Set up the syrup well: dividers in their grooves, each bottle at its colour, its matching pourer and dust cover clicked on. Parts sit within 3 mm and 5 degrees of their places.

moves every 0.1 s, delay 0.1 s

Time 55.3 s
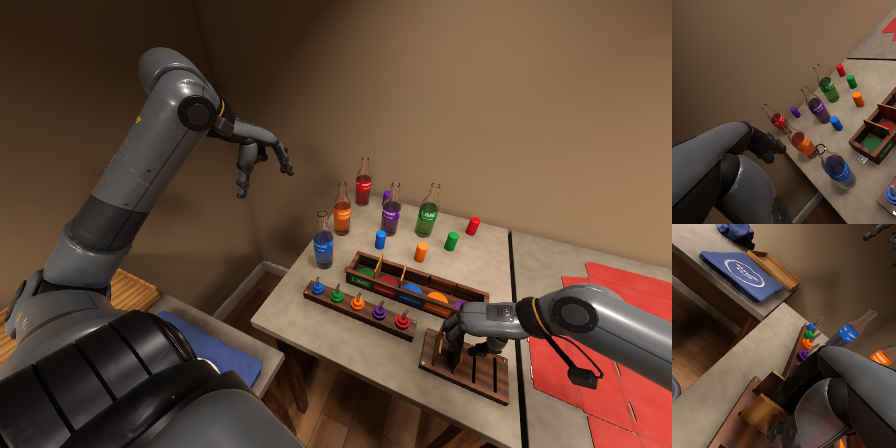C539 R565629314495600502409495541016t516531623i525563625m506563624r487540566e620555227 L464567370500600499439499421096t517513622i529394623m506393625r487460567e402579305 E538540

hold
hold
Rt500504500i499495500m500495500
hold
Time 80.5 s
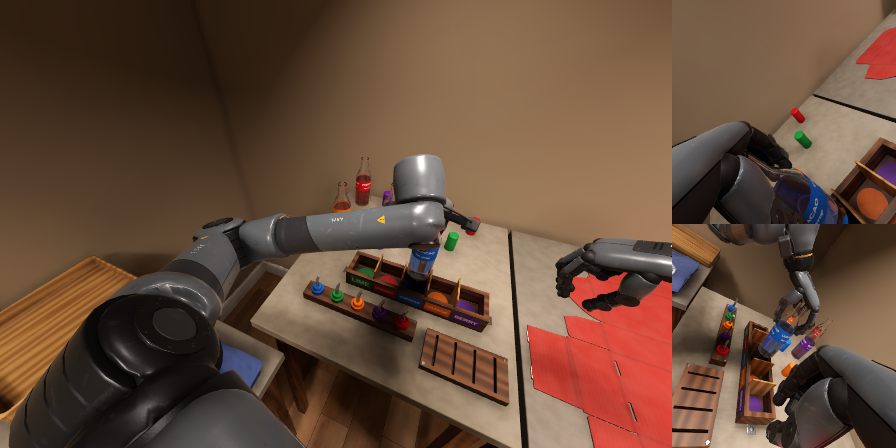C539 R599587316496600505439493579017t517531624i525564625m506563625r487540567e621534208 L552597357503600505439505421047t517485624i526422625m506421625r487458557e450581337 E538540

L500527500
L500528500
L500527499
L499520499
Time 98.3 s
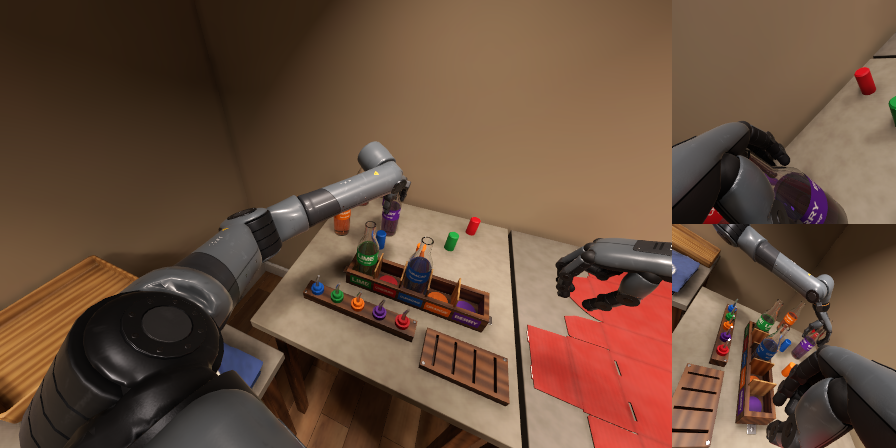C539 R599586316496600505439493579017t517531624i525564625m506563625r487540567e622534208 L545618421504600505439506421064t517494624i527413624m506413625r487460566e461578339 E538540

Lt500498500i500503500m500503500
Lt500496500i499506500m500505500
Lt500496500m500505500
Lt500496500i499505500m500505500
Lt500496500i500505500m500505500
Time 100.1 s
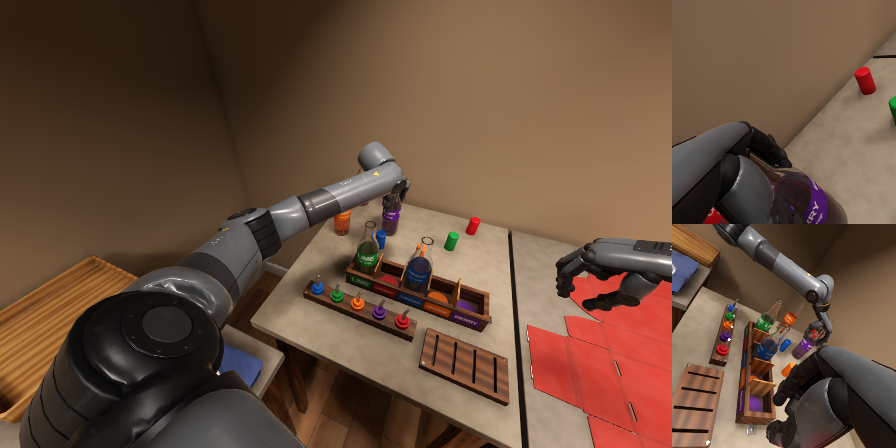C539 R599586316496600505439494579017t517531624i525564625m506563625r487540567e621534208 L545618421503600504439506421047t516486624i526423624m506423625r487460559e461578339 E538540

L503469494500502499500
L505461487500503500500r500499499
L511460476501504500500
L516466466500504500500
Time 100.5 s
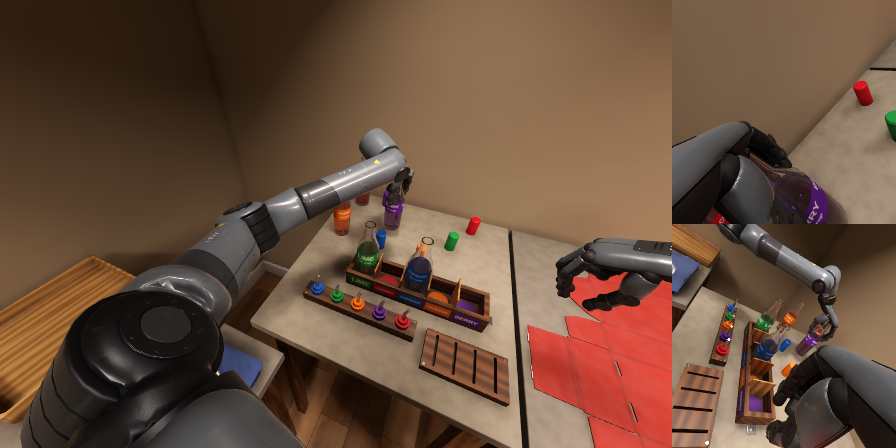C539 R599586316496600505439494579017t517531624i525564625m506563625r487540567e621534207 L547605417504600505437506423047t516486624i526423625m506423625r487458558e460574340 E538540

L519473459500505500500
L521478455500505500500
L522483453499505500500e501500500
L523487452499505500500e504500500
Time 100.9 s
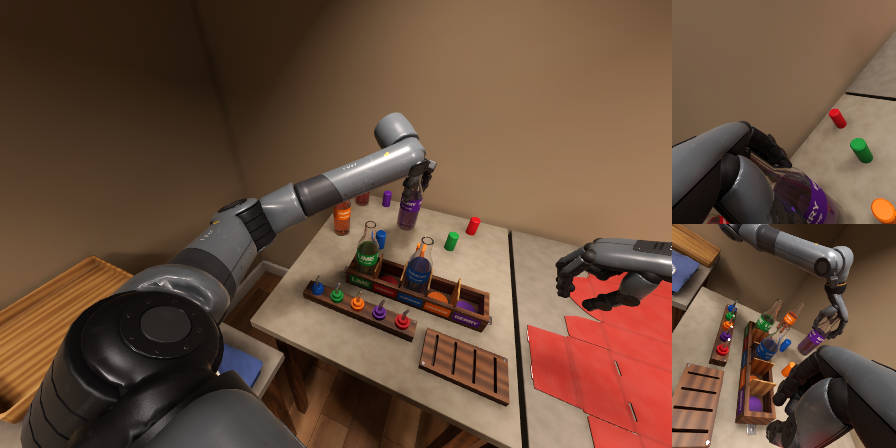C539 R599586316496600505439494579017t517531624i525564625m506563625r487540567e621534207 L556595398504600505431506428047t516486624i526423625m506423625r487458557e459574341 E538540

L523489452500505500500e507502499
L523492451500505500500e510503499
L523493451499505500500e513503499
L523493451499505500500e516503499
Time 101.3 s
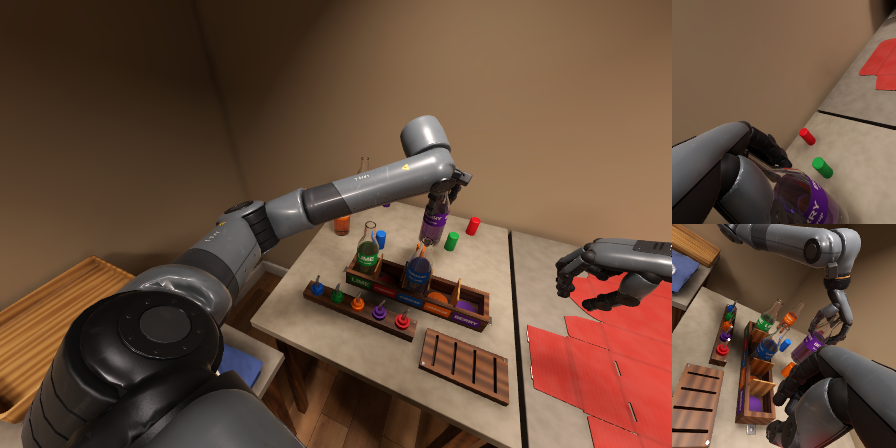C539 R599586316496600505439494579017t517531624i525564625m506563625r487540567e621534208 L566591377504600504426506433047t516486624i526423625m506423625r487458557e463576340 E538540

L523494451500505500500e518503498
L522496452500504500500e519503497
L521498455499504500500e519503497
L519499460499504500500e518502497
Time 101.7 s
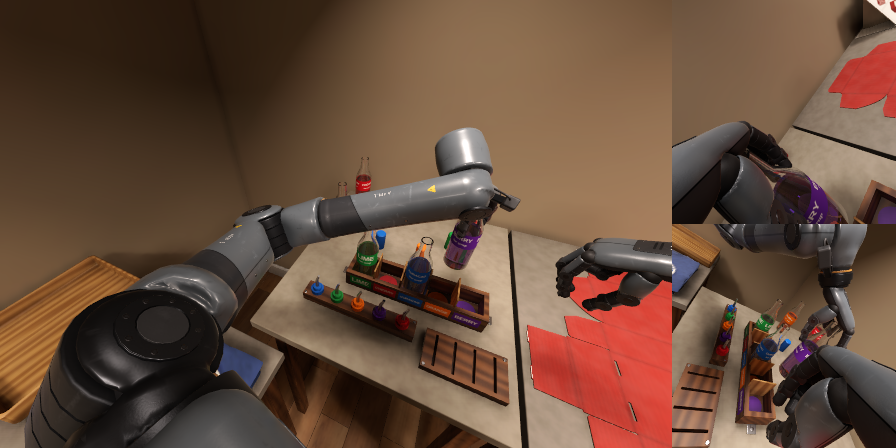C539 R599587316496600505439494579017t517531624i525564625m506563625r487540567e621534208 L576590356505600503422506438047t516486624i526423625m506423625r487458557e471577339 E538540

L515502469500504500500
L510505479
L504510489
L500511496
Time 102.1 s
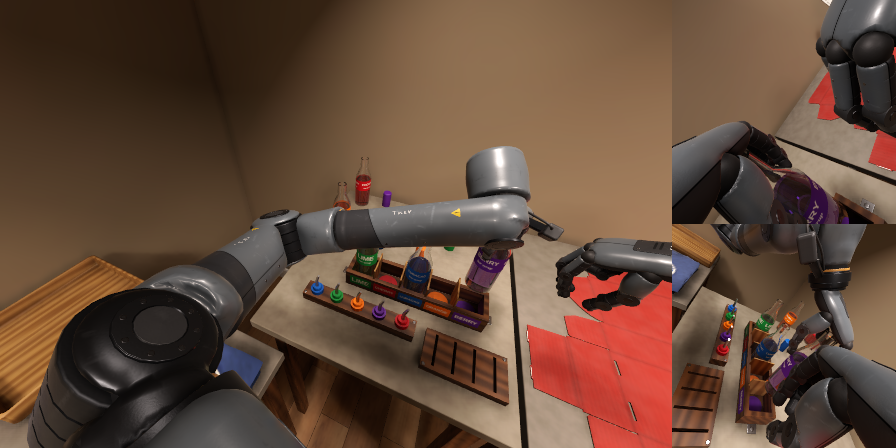C539 R599586316496600505439493579017t517531624i525564625m506563625r487540567e621534208 L582592344505600503419506442047t516486624i526423625m506423625r487458557e475579338 E538540

L499507499500501500500
hold
hold
hold
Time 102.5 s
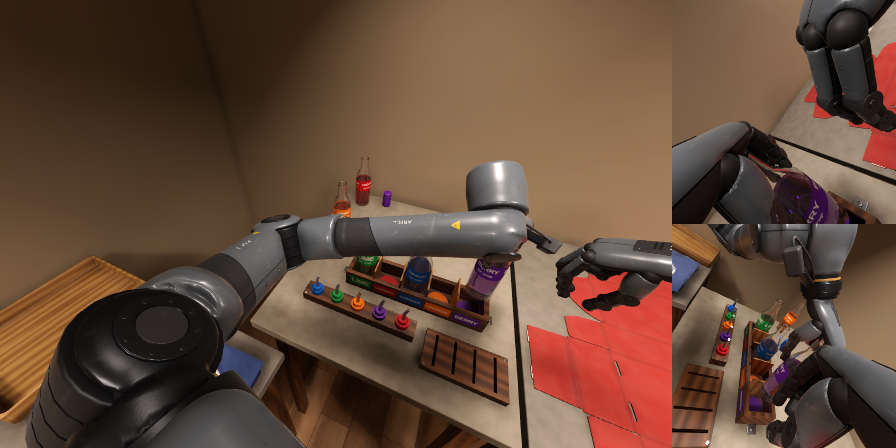C539 R599586316496600505439494579017t517531624i525564625m506563625r487540567e621534207 L583595344505600503419506442047t516486624i526423625m506423625r487458557e475580337 E538540

hold
Lt504470493i499516497r500499499
hold
hold
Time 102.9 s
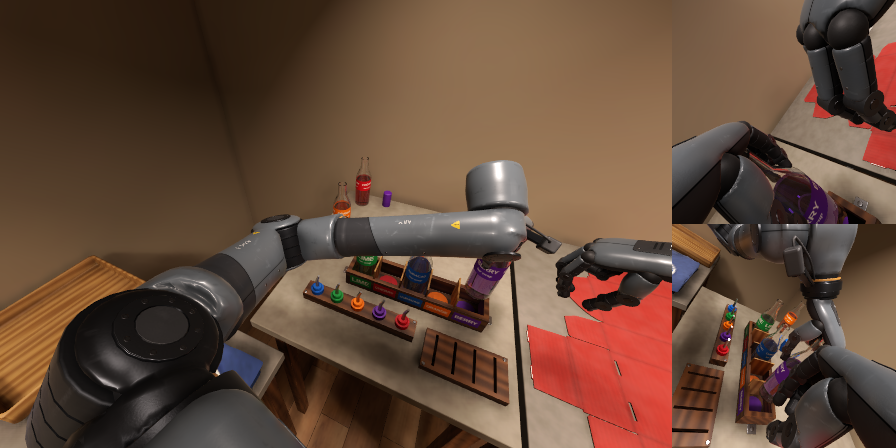C539 R599586316496600505439493579017t517531624i525564625m506563625r487540567e621534208 L582595344505600503419506442047t517486624i526423625m506423625r486458557e475580337 E538540

L499505500
L498513500
L498521500
L499525500
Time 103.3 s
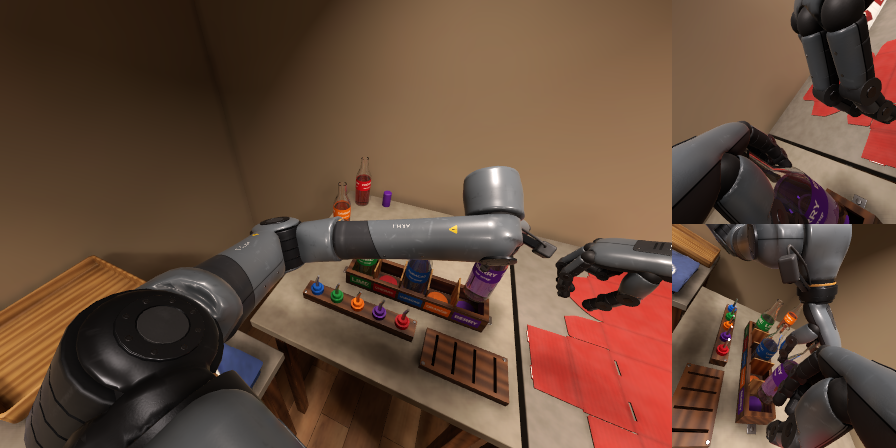C539 R599586316496600505439493579017t517531624i525564625m506563625r487540567e621534208 L582598344505600503418505442047t517486624i526423625m506423625r486457556e474581337 E538540

L499527499
L499526499
L500519500
L500512499
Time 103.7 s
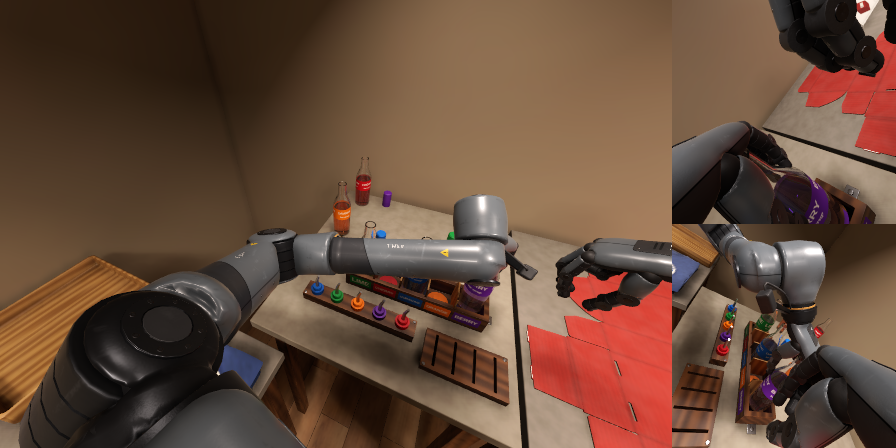C539 R599586316496600505439493579017t517531624i525564625m506563625r487540567e621534208 L582610344505600503419505442047t517486624i526423625m506423625r486457556e471586335 E538540

L499505499
hold
hold
hold
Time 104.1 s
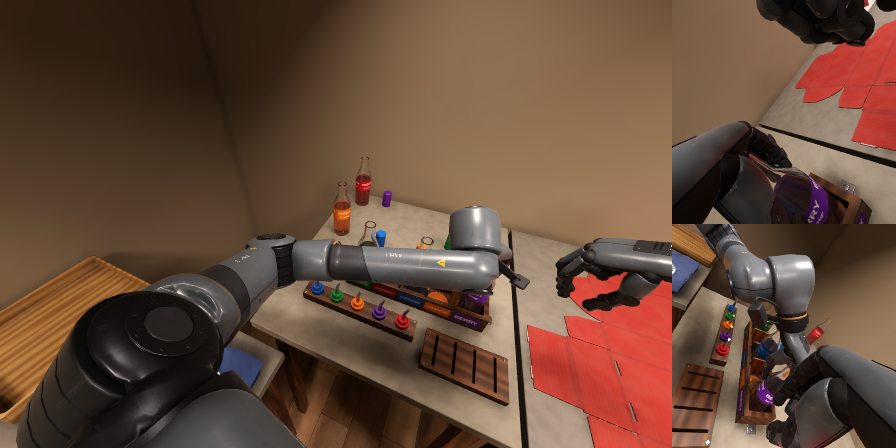C539 R599586316496600505439493579017t517531624i525564625m506563625r487540567e621534208 L582614344505600503418506442047t518486624i526423625m506423625r486457556e471588334 E538540

L500499500
L500502500t501477496i499512498m500511497
L499502500t500492499i500504499m500504499
L499501500t500501500i500499500m500499500
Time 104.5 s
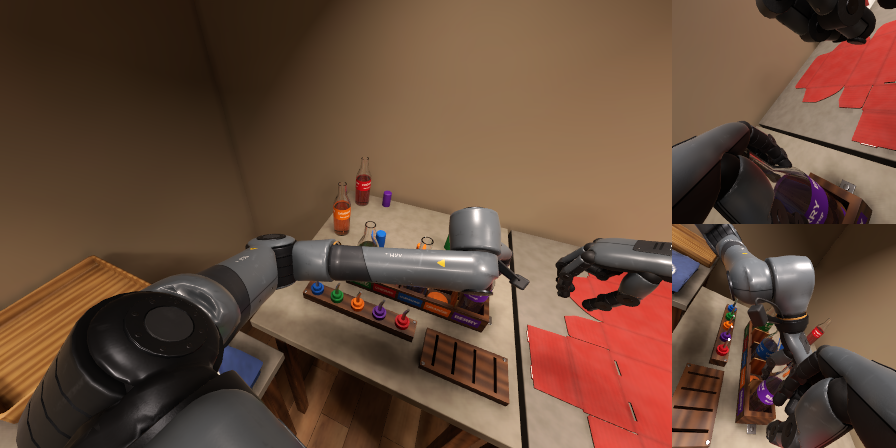C539 R599586316496600505439493579017t517531624i525564625m506563625r487540567e621534208 L582615344505600503418506442048t517487624i526422625m506423625r486457556e470588334 E538540

Lt500501500i500499500m500499500
Lt500501500i500498500m500498500
Lt500501500i500498500m500498500
Lt500505500i501495500m500495500r500501502
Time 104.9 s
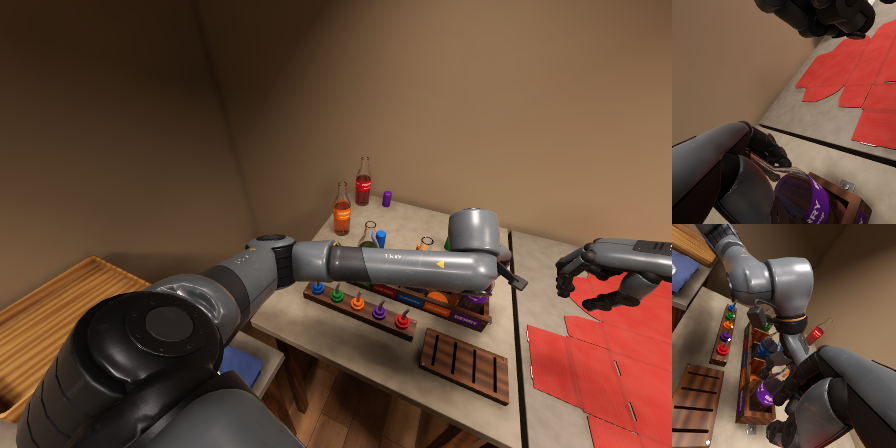C539 R599586316496600505439493579017t517531624i525564625m506563625r487540567e621534208 L582615344505600503419506442052t517489624i527420624m506421625r486457556e471588334 E538540

Lt500506500i501491500m500493500r500501505
Lt500504500i501494500r500501505
Li500498500r500501505
L500498499r500501505
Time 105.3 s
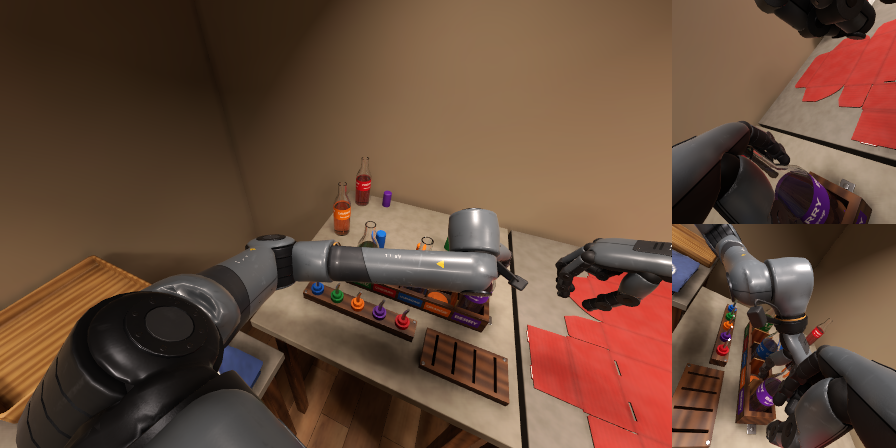C539 R599586316496600505439493579017t517531624i525564625m506563625r487540567e622534208 L582615344505600503419506442065t517494624i527412625m506414625r487458561e471588334 E538540

L500490499t500499500r500501504
L500480500r500501503
L500472500e504487507
L500468500
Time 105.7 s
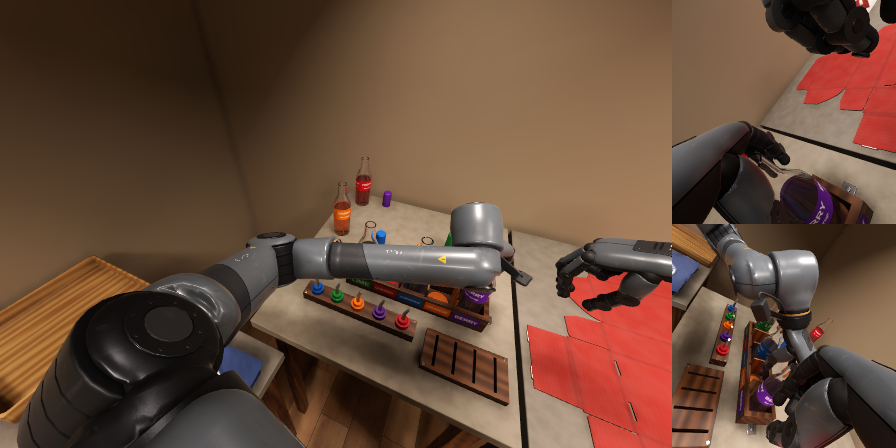C539 R599586316496600505439493579017t517531624i525564625m506563625r487540567e621534208 L582610344505600503419506442064t517494624i527413625m506413625r487460566e472585335 E538540

L500467500
L499468500
L496475503
L492482508
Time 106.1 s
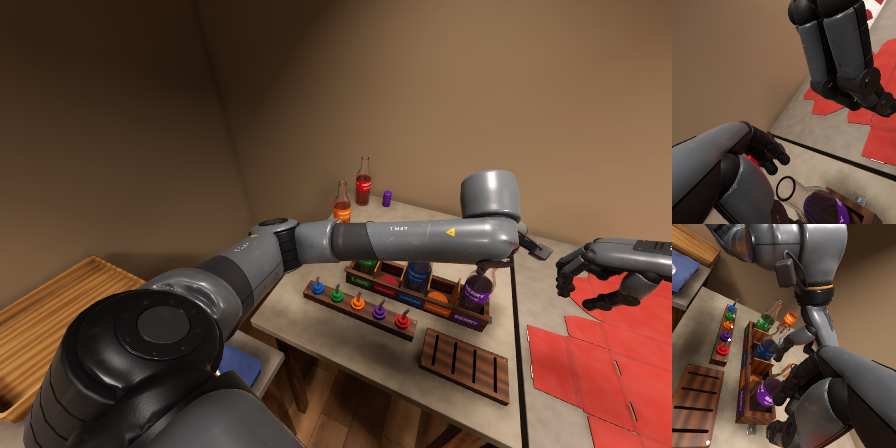C539 R599586316496600505439493579017t517531624i525564625m506563625r487540567e621534208 L581595344505600503419506442064t517494624i527413625m506413625r487460566e474580338 E538540

L483486517
L473489527
L467492533
L464493536
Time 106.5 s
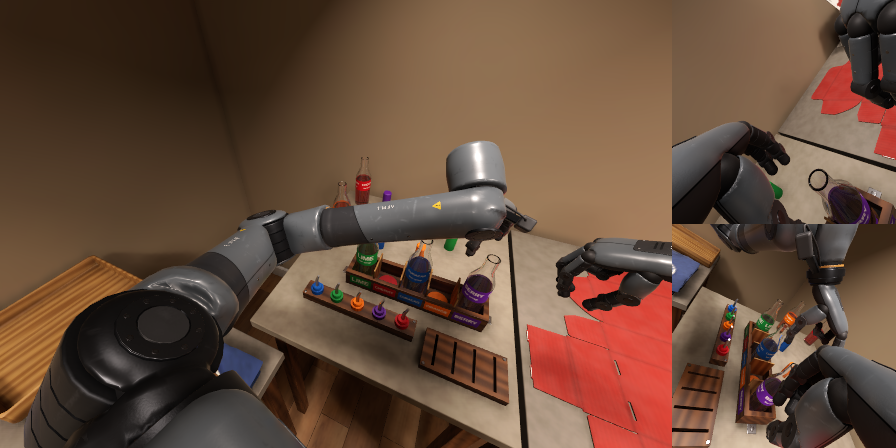C539 R599586316496600505439493579017t517531624i525564625m506563625r487540567e621534208 L573590353505600503419506442064t517494624i527413625m506413625r487460566e464578339 E538540

L464494536e466492502
L464495536
L464495536
L464496536
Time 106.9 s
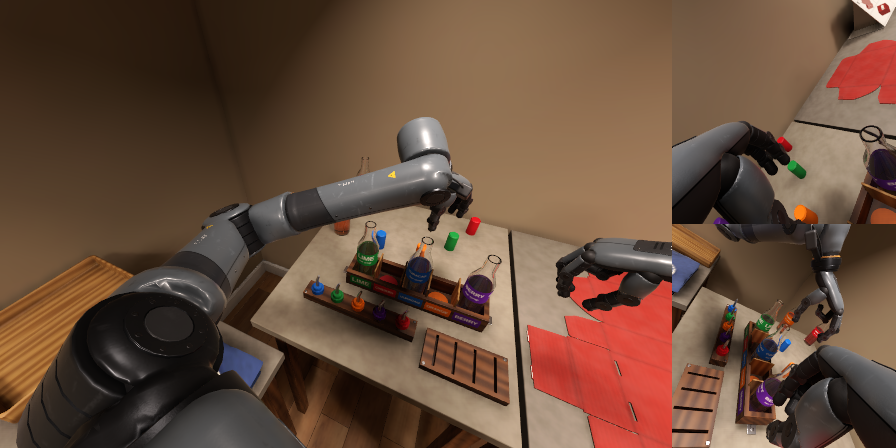C539 R599586316496600505439493579017t517531624i525564625m506563625r487540567e622534208 L559588367505600503419506442064t517494624i527413625m506413625r487460566e453576340 E538540

L464496537
L464497537
L464497536
L464497536
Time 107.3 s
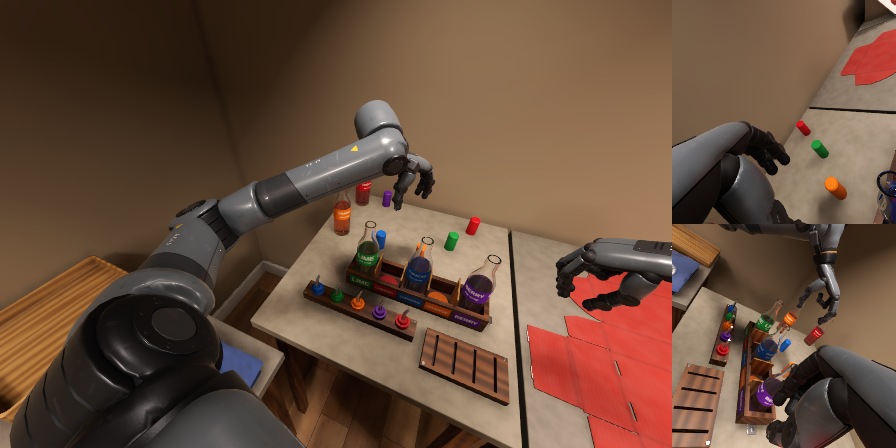C539 R599586316496600505439493579017t517531624i525564625m506563625r487540567e622534208 L540586386505600503418506442064t517494624i527413625m506413625r487460567e440572338 E538540

L464498536
L464498536
L464500537
L464501537
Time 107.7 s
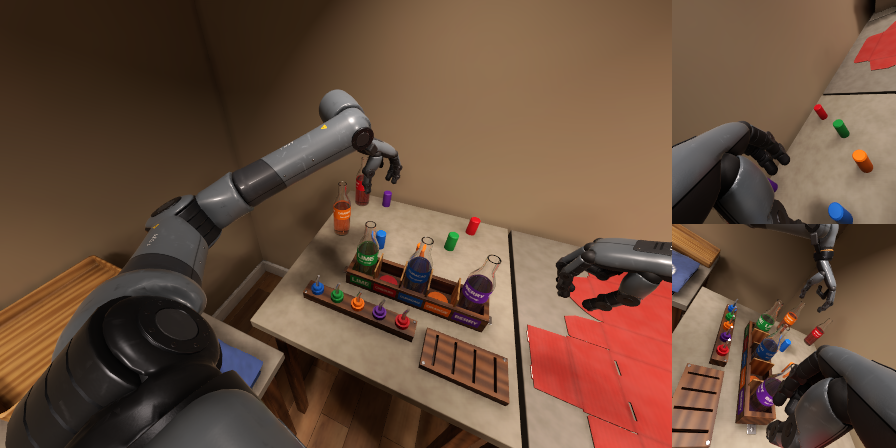C539 R599586316496600505439493579017t517531624i525564625m506563625r487540567e622534208 L524585402505600503418505442064t517494624i527413625m506413625r487460566e434569336 E538540

L464502536
L466505534
L472509528
L480512520501500500500
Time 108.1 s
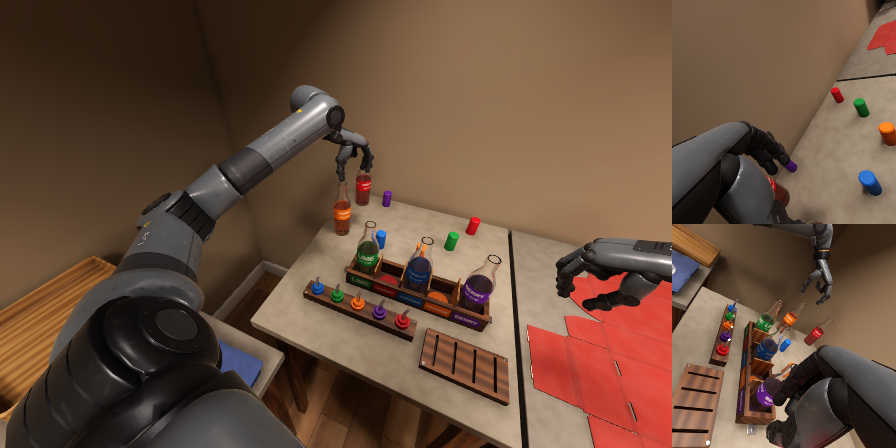C539 R599586316496600505439493579017t517531624i525564625m506563625r487540567e622534208 L509587417505600503419505442064t517494624i527413625m506413625r487460567e434568337 E538540

L489514511
L497515503
L500509500
hold
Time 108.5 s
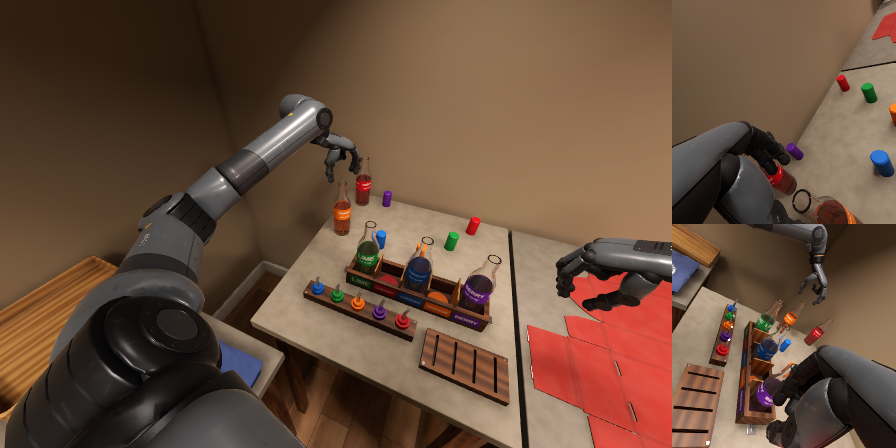C539 R599586316496600505439493579017t517531624i525564625m506563625r487540567e622534208 L505593421505600503418506442064t517494624i527413625m506413625r487460567e434569336 E538540

L500500500
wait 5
L501500500
hold
hold
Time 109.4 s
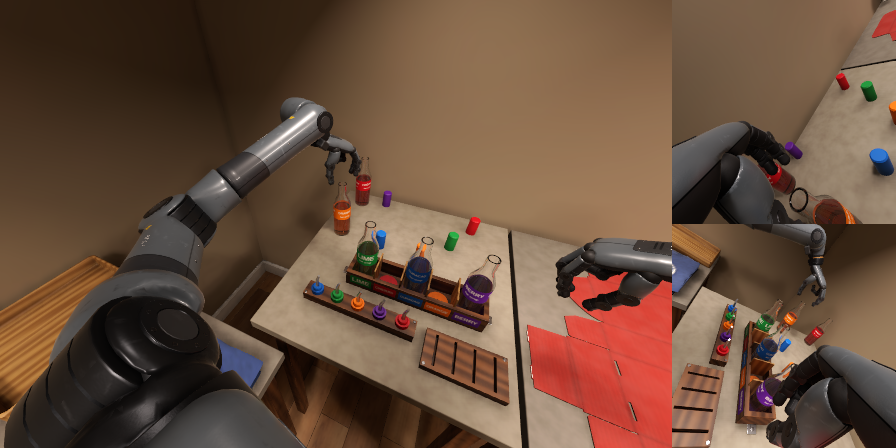C539 R599586316496600505439493579017t517531624i525564625m506563625r487540567e622534208 L505594422505600503418506442064t517494624i527413625m506413625r487460567e434570336 E538540

L500501500
L500508499
L499516499e496503497
L499526499
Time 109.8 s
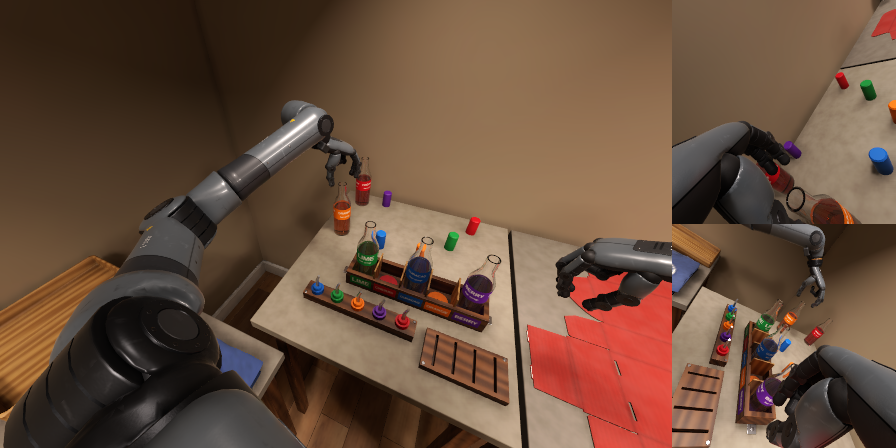C539 R599586316496600505439493579017t517531624i525564625m506563625r487540567e621534208 L505597421505600503418506442064t517494624i527413625m506413625r487460567e433571336 E538540

L500534500
L500538500
L500536500
L500528499
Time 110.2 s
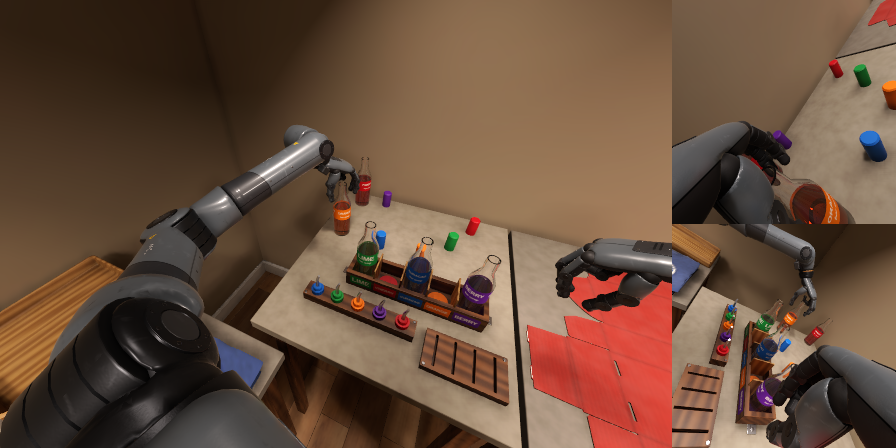C539 R599587316496600505439494579017t517531624i525564625m506563625r487540567e622534208 L505613421505600503419506442064t517494624i527413625m506413625r487460567e433576333 E538540

L500518499
L500508500
hold
L500500500
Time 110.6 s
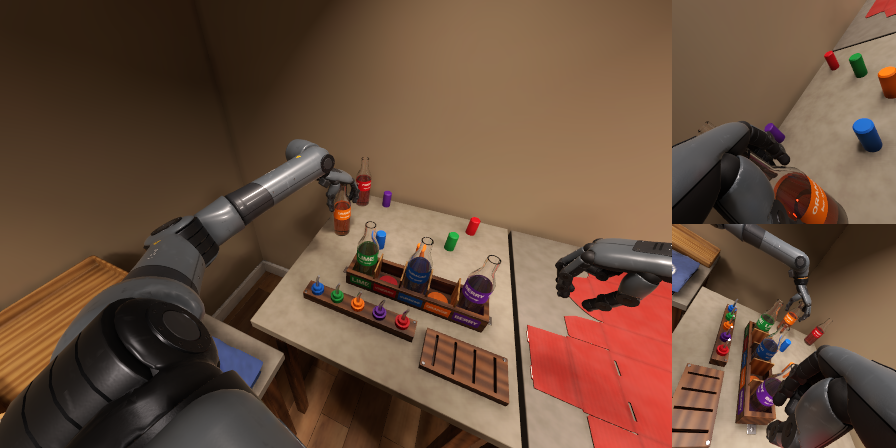C539 R599587316496600505439493579017t517531624i525564625m506563625r487540567e622534208 L505618421505600503418506442064t517494624i527413625m506413625r487460567e433578333 E538540

Lt500497500i500503500m500503500
Lt500495500i499505500m500505500
Li499505500m500505500
Lt499496500i500505500m500505500
Lt499496500i500505500m500505500
Lt500496500i500505500m500505500
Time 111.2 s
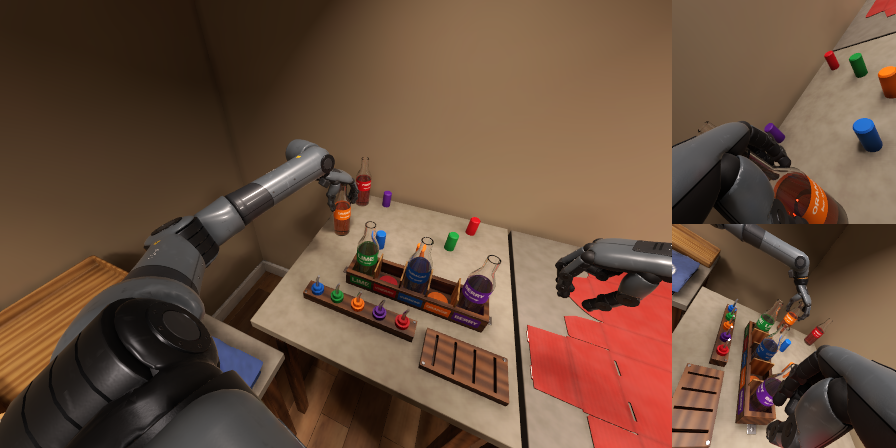C539 R599587316496600505439493579017t517531624i525564625m506563625r487540567e622534208 L505618421505600503418506442054t517489624i527418625m506419625r487460567e433578333 E538540

Lt500501500i500505500m500500499
Lt500495500i500502500m500503499
Lt501483498i500506499m500508498r500500498
Lt502472495i499512498m500513497r500500497
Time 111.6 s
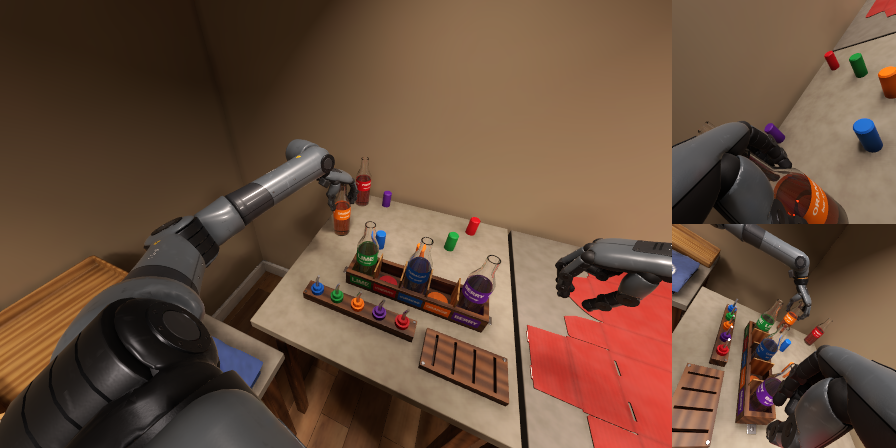C539 R599587316496600505439493579017t517531624i525564625m506563625r487540567e621534208 L505618421505600503418506442050t517488624i526422625m506421624r487460566e433578333 E538540

Lt502471494i499513498m500514497r500500497
Lt502471493i499516497m500516496r500500497
Lr500500497
Lr500500497
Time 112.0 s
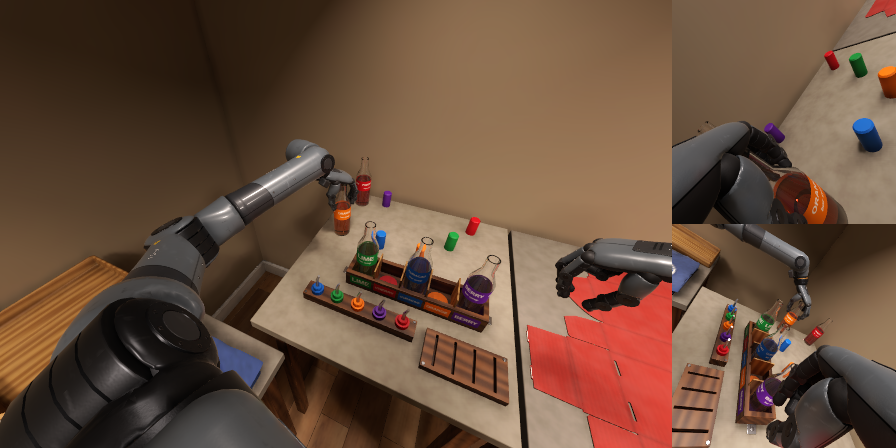C539 R599587316496600505439493579017t517531624i525564625m506563625r487540567e621534208 L505618421505600503418506442047t516485623i526422624m506421624r487460562e433578333 E538540

Lr500500497
L500498500
L500491500r500499498
L500483499
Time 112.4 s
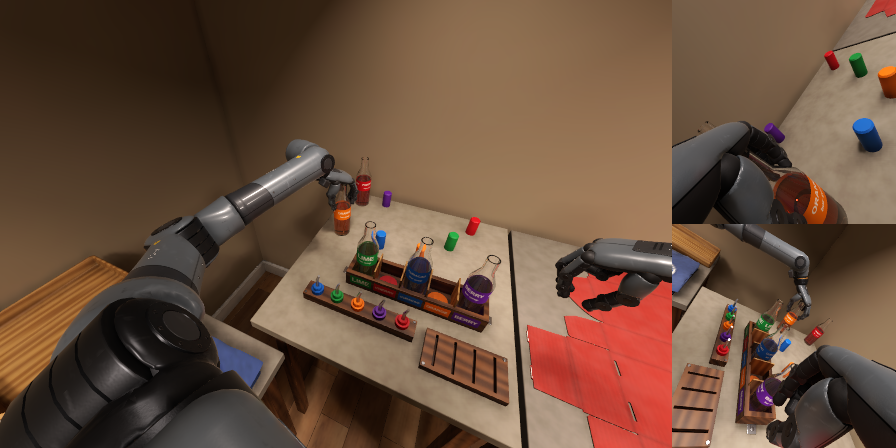C539 R599587316496600505439494579017t517531624i525564625m506563625r487540567e621534208 L505618421505600503418506442047t516485623i526422624m506421624r487460559e433578333 E538540

L505471497
L511463494r500499499
L522462489
L531466485
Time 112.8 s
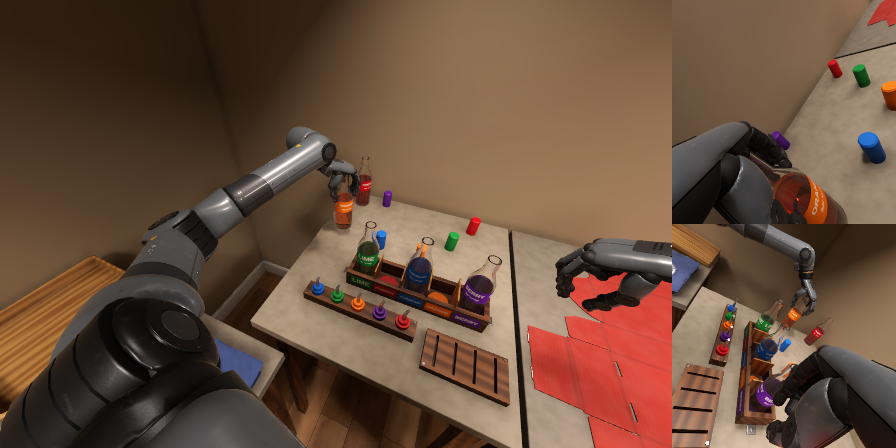C539 R600587316496600505439494579017t517531624i525564625m506563625r487540567e622534207 L507608420505600503419506442047t516485623i526422624m506421624r487459558e433575334 E538540

L538473482t504471493r500499499
L543478480
L545484479
L546486479
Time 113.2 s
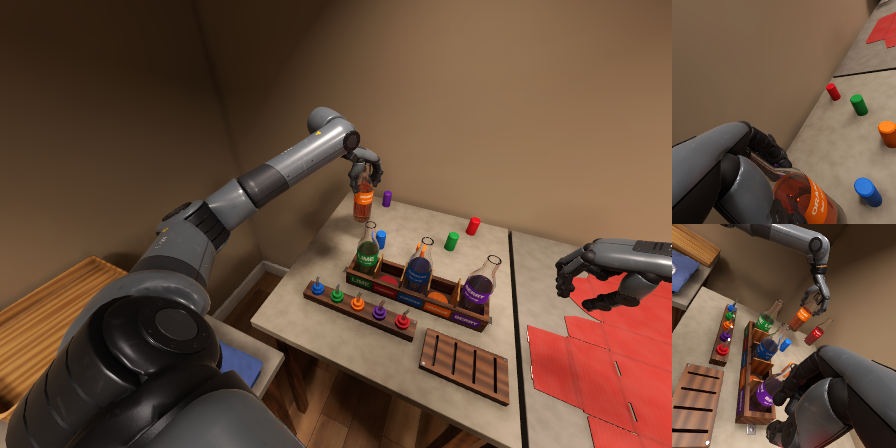C539 R599587316496600505439494579017t517531624i525564625m506563625r487540567e622534207 L526595412505600503419506442047t517486623i526422624m506421624r486457557e442573338 E538540

L546490479
L547492478500500499500
L546493476
L545493475e528498504
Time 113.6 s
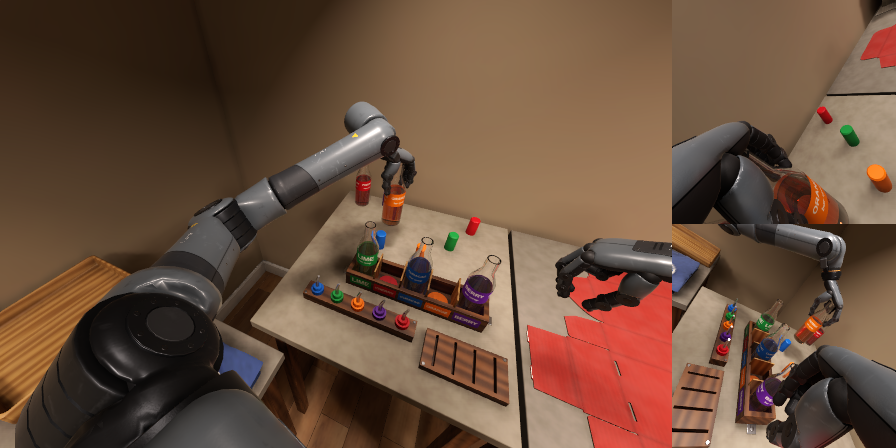C539 R599587316496600505439494579017t517531624i525564625m506563625r487540567e621534207 L547592403505600503419506442047t517486623i526422624m506422624r486457557e455574340 E538540

L544493473e528497503
L542493470e528499501
L538493466e525501499
L533493462e521502498
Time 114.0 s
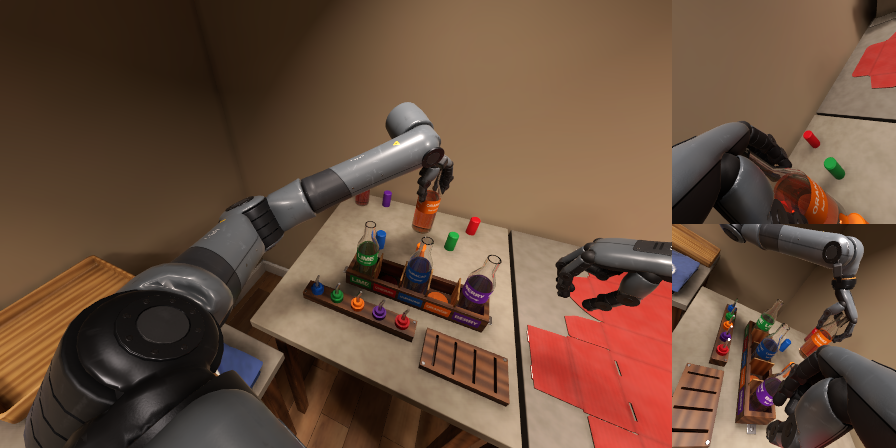C539 R599586316496600505439494579017t517531624i525564625m506563625r487540567e621534207 L566590390505600503419506442047t517486623i526422624m506422624r486457557e467573341 E538540

L522494459e512503498
L511494458
L499495456t502471493
L489496456499500500500
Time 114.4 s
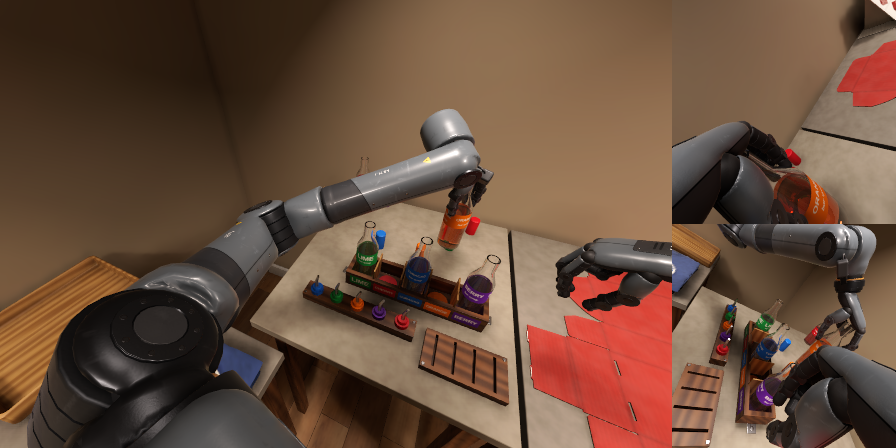C539 R599587316496600505439493579017t517531624i525564625m506563625r487540567e621534208 L574588375505600504419506442047t517486623i526422624m506422624r486457557e469575340 E538540

L484499457
L484502460
L488506469
L492510479
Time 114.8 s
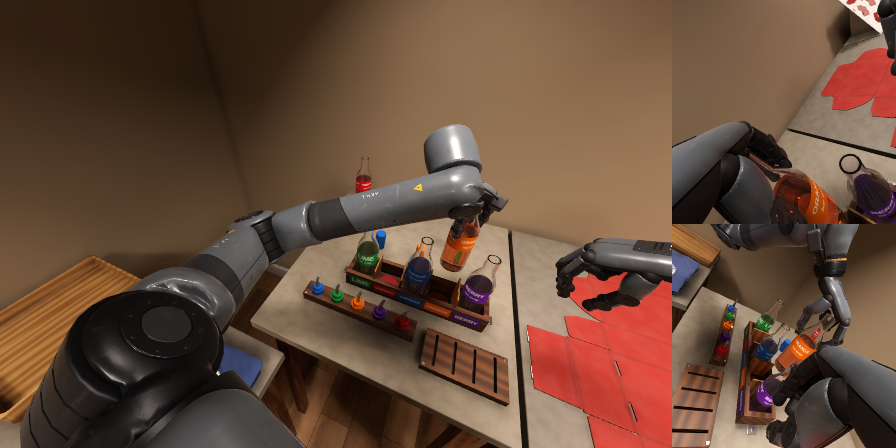C539 R599586316496600505439493579017t517531624i525564625m506563625r487540567e622534208 L569589354506600503419507442047t517486623i526422624m506422624r486457557e463581338 E538540

L495513490
L498513497
L499507499
L499502499
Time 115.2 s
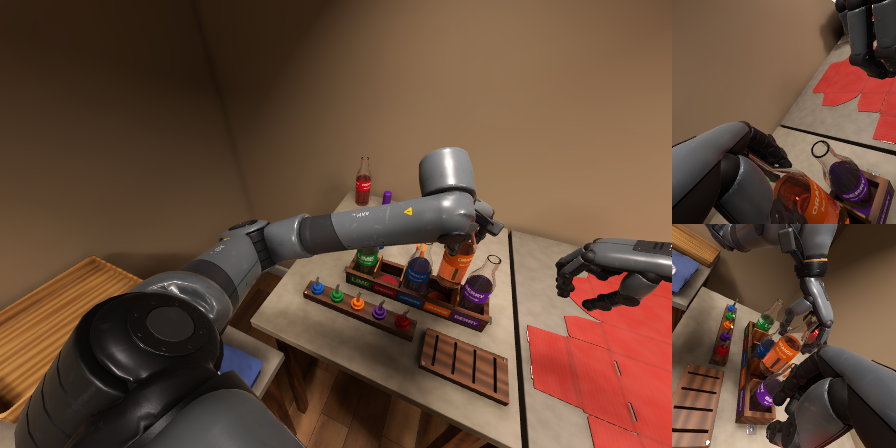C539 R599586316496600505439494579017t517531624i525564625m506563625r487540567e621534207 L567594350505600503419506442047t517486623i526422624m506422624r486457557e461584337 E538540

hold
L500498500
hold
hold
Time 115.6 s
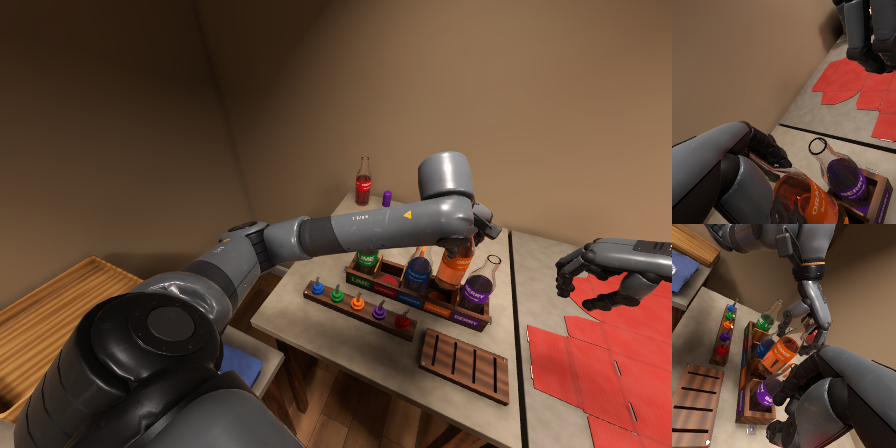C539 R599586316496600505439493579017t517531624i525564625m506563625r487540567e621534208 L567595350505600503419506442047t517486623i526422624m506422624r486457557e461584337 E538540

L500505500501500501500
L500513500501500502500
L500521500
L500526500
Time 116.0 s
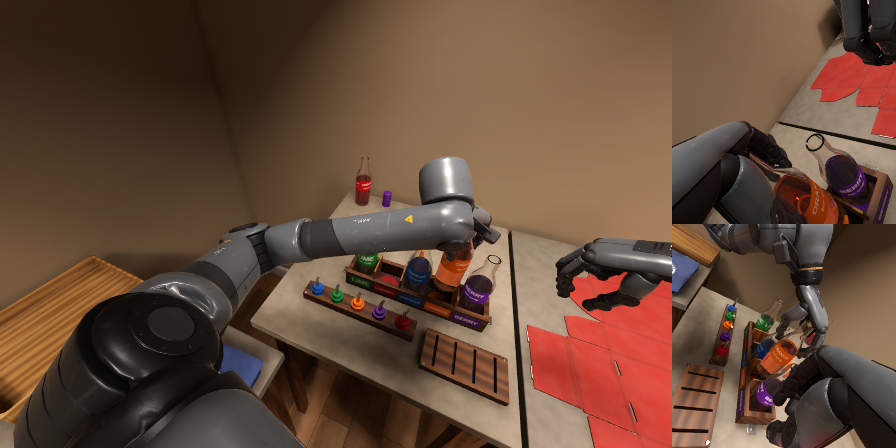C539 R599586316496600505439493579017t517531624i525564625m506563625r487540567e621534208 L567599351504600503419505442047t517486623i526422624m506422624r486457557e460586336 E538540

L499528500501500500500
L499526499e493507496
L499520499
L500512499
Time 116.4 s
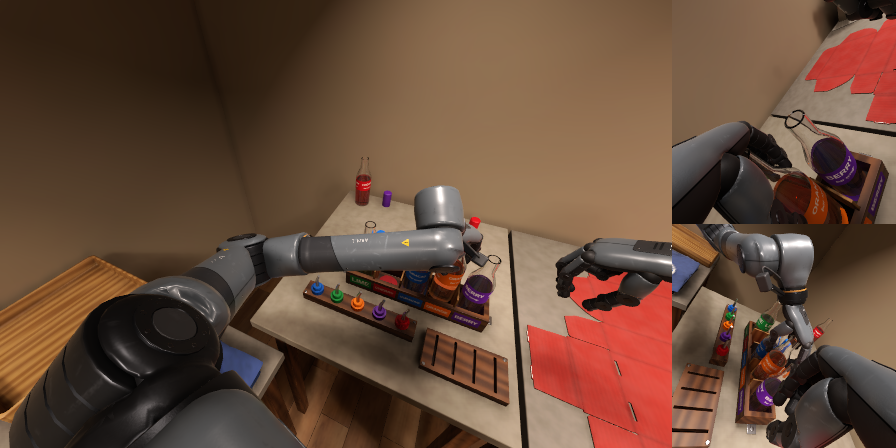C539 R599586316496600505439494579017t517531624i525564625m506563625r487540567e621534207 L567610350503600504418505442047t517486623i526422624m506422624r486457557e458589334 E538540

L500505499
hold
hold
L499498500
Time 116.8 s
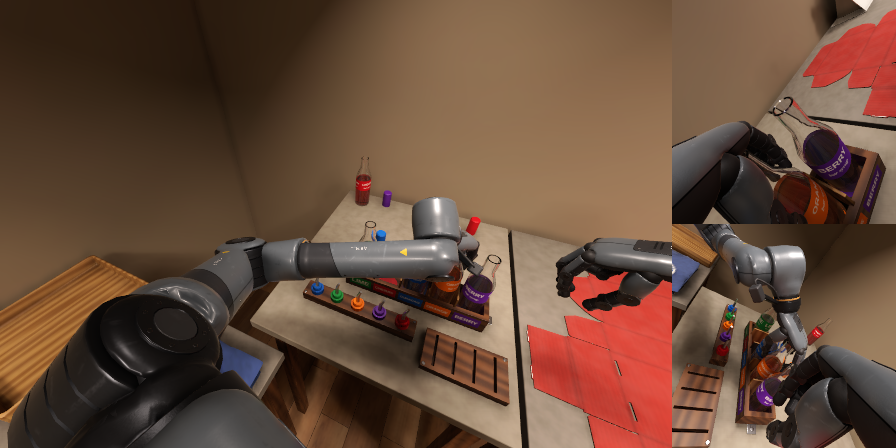C539 R599586316496600505439493579017t517531624i525564625m506563625r487540567e621534208 L567614350504600504419505442047t517486623i526422624m506422624r486457557e457590333 E538540

hold
hold
L500499499
L500501499t501478496i499511498m500512497
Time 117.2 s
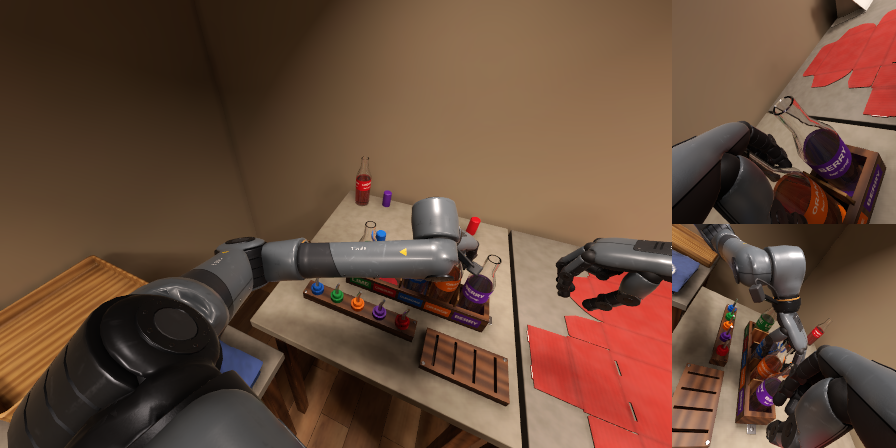C539 R599586316496600505439494579017t517531624i525564625m506563625r487540567e621534207 L567614351504600504419505442047t517486623i526422624m506422624r486457557e457590333 E538540

L500502499t500492499i500504499m500504499
L499501499t500501500i500499500m500499500
Lt500501500
Lt500501500i500498500m500498500
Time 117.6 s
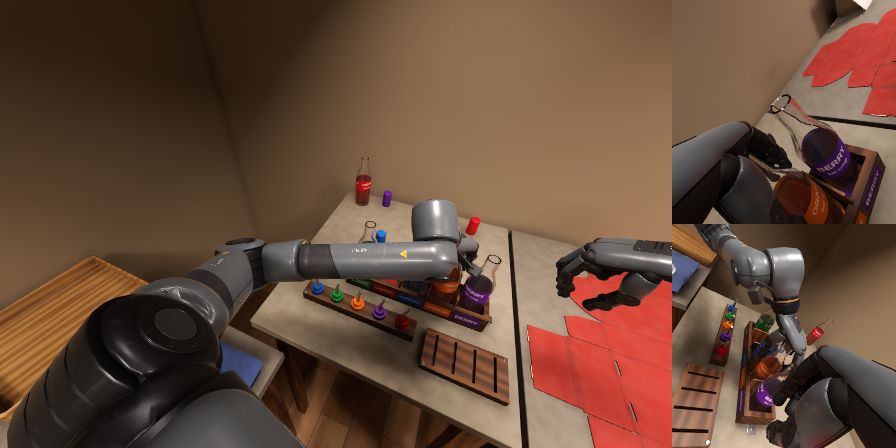C539 R599586316496600505439493579017t517531624i525564625m506563625r487540567e621534208 L567615350504600504419506442051t516488623i526421624m506420624r486457557e457590333 E538540

Lt500501500i500498500m500498500
L500500500t500506500i501494500m500495500r500501502
Lt501507500i501492500m500492500r500501505
Lt501505500i500495500m500495500r500502506
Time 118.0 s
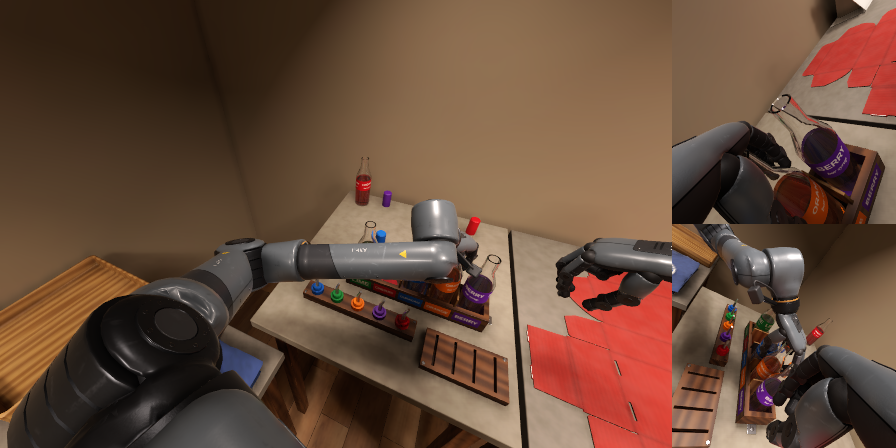C539 R599586316496600505439493579017t517531624i525564625m506563625r487540567e622534208 L567615351504600504419505442059t516491623i527416624m506416625r487458558e457590333 E538540

Lt500501500r500501506
L500499500m500501500r500501505
L500491500t500499500
L500482500r500500502
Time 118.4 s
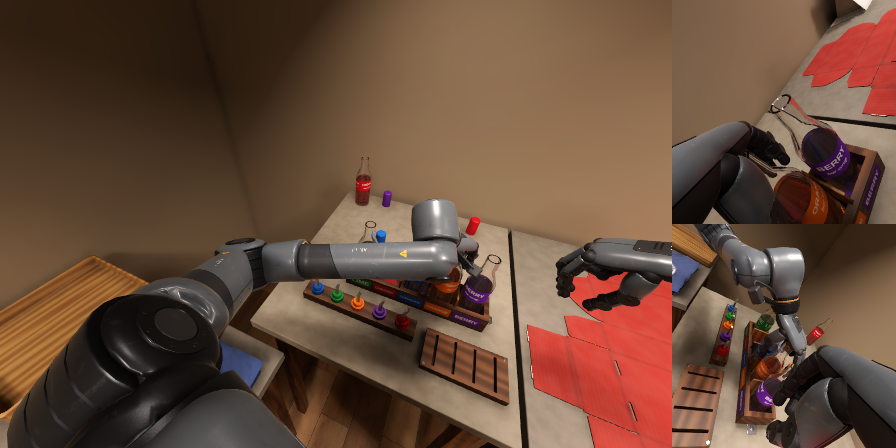C539 R599586316496600505439493579017t517531624i525564625m506563625r487540567e621534208 L567615351504600504419505442065t517494623i527413624m506413625r487460565e457590333 E538540

L500474499
L499468499
L500466500
L500466500
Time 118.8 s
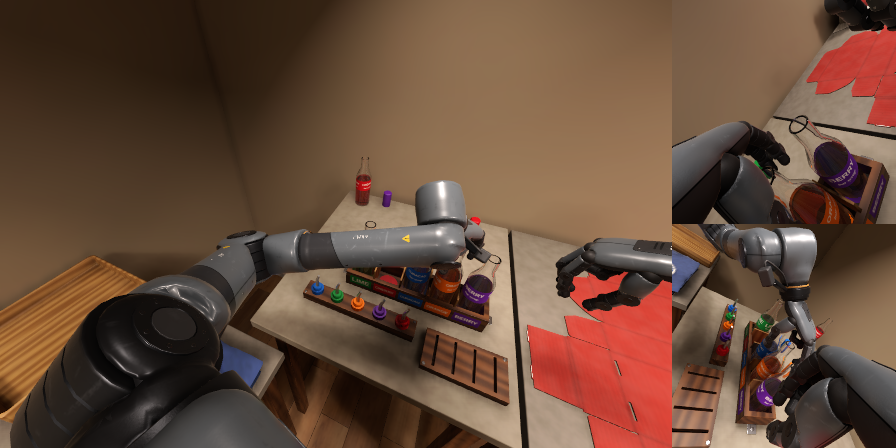C539 R599586316496600505439493579017t517531624i525564625m506563625r487540567e621534208 L567603351504600504419505442064t517494623i527413624m506413625r487460566e460585336 E538540

L500463499
L500458500
L500454500
L500453499e513476509
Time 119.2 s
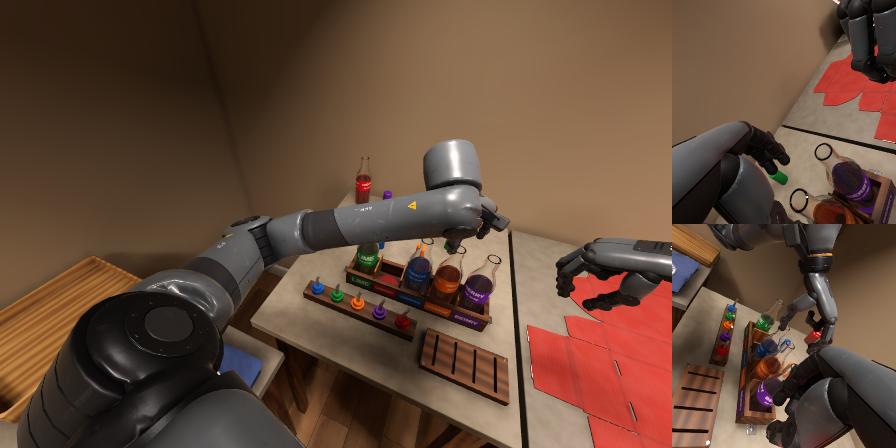C539 R599586316496600505439493579017t517531624i525564625m506563625r487540567e622534208 L567585351504600504419505442064t517494623i527413624m506413625r487460567e465578339 E538540

L500458499
L500467500
L500482500
hold
